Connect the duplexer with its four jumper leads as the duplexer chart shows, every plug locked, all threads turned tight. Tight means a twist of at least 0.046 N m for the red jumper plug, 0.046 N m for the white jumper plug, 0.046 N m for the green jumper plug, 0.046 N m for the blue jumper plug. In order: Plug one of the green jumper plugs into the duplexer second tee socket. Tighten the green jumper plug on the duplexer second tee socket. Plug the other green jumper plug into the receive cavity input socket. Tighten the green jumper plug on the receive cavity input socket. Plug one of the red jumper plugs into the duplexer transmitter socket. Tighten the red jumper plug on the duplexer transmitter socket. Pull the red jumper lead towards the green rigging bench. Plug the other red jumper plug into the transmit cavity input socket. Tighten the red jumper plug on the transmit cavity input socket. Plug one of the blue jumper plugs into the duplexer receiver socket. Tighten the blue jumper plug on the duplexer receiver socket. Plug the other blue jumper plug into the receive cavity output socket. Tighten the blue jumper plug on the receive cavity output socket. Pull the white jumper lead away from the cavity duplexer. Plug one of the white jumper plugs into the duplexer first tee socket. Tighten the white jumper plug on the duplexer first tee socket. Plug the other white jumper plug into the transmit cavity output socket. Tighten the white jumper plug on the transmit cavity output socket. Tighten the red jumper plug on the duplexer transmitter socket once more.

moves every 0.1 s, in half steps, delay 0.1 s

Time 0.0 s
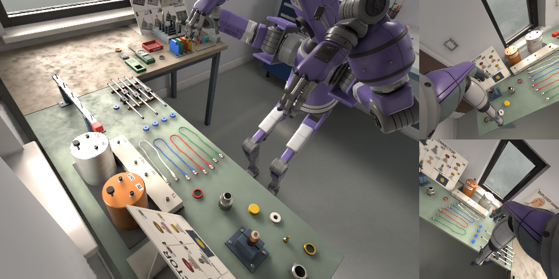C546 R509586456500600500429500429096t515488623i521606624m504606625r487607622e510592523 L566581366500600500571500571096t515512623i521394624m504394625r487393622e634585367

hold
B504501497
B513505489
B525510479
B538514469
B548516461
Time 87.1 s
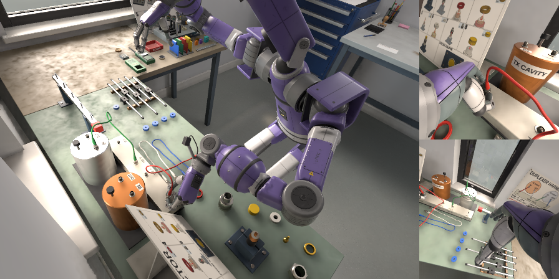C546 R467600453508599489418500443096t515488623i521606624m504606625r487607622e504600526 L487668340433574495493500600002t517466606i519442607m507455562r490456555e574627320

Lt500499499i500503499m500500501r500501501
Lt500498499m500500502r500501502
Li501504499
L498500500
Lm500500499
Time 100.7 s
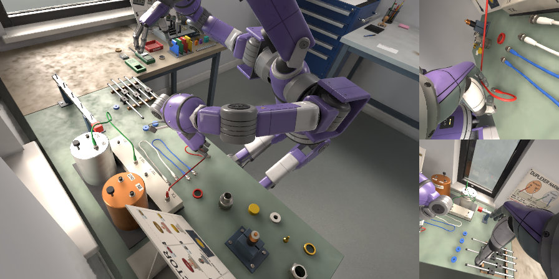C546 R466600453508599489418500443096t515488623i521606624m504606625r487607622e504600526 L514669395544583534438501579013t517473607i517433608m506457574r490460566e533601362

L496498499490502521500t498514504i494494503e505468495
L492492490485508528500t497516511i492489511e506448501
L487484481482512533500t498511510i492488512e513440496
L486474479481514535500t498506507i493489509e515438497
L487468481482516531500t499501502i494490504e517444497
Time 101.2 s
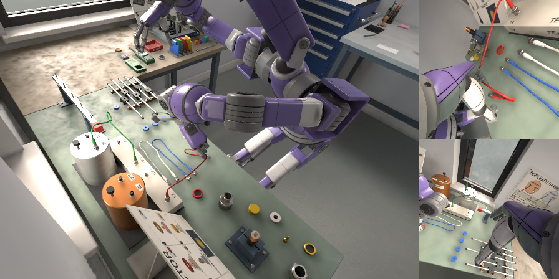C546 R467600453508599489418500443096t515488623i521606624m504606625r487607622e504600526 L511666391527594520446498584039t515491617i514419620m506456575r490460566e535591361

L492474488486514522500t499501501i499495500
L495482493491510517500t501501501i502499498
L497490495
L498496498499502504500
L498498500
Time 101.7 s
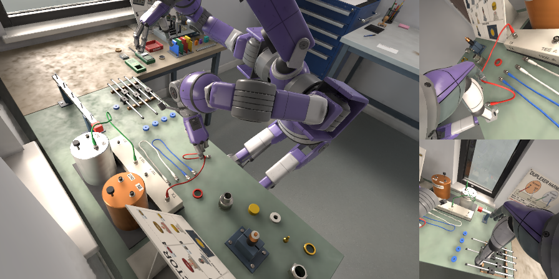C546 R467600453508599489418500443096t515488623i521606624m504606625r487607622e504601526 L508661388512599509455497589043t515493619i515413620m506456574r490460566e538581360

hold
hold
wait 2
L492490499495504503500t500503504i500499505
L485478495491508506500t497503505
L482466497491512506500t500503504i501497504
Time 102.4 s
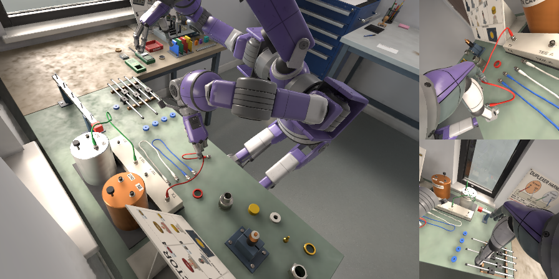C546 R467600453508599489418500443096t515488623i521606624m504606625r487607622e504601526 L506659388509599506458499591047t514495622i514411624m506456574r490460566e538579362

L484458499493514505500t500501502
L492452501498516502500t503501501i500498500
L499450506500516498500
L510450510504518491500t500501500
L519456516505518485500
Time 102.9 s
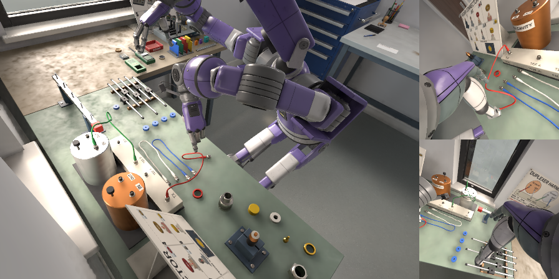C546 R467600453508599489418500443096t515488623i521606624m504606625r487607622e504601526 L505647388509600502470501596049t516497624i515409625m506456574r490460566e541573363

L522468514503514484500t499500500e507482507
L516480511502510488500e505486507
L509490508
L504496503501502496500
L502498500
